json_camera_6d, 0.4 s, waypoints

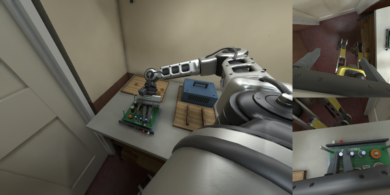R 0 104 482, -13 99 11, -97 -15 17, 11. L -305 85 30, 0 75 67, 74 -45 50, 110. Base. Head -42 42. Camera 449, 0 -75 -67
{"right": {"position": [0.000, 0.104, 0.482], "rotation": [-0.182, 0.083, -0.980, -0.975, -0.147, 0.169], "gripper": 0.011}, "left": {"position": [-0.305, 0.085, 0.030], "rotation": [-0.675, -0.492, 0.550, 0.738, -0.450, 0.503], "gripper": 0.110}, "base": [0.000, 0.000, 0.000], "head": [-0.741, 0.730]}

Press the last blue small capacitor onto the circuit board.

{"right": {"position": [-0.001, 0.110, 0.487], "rotation": [-0.184, 0.087, -0.979, -0.974, -0.149, 0.170], "gripper": 0.000}, "left": {"position": [-0.305, 0.085, 0.030], "rotation": [-0.675, -0.492, 0.550, 0.738, -0.450, 0.503], "gripper": 0.110}, "base": [0.000, 0.000, 0.000], "head": [-0.740, 0.730]}
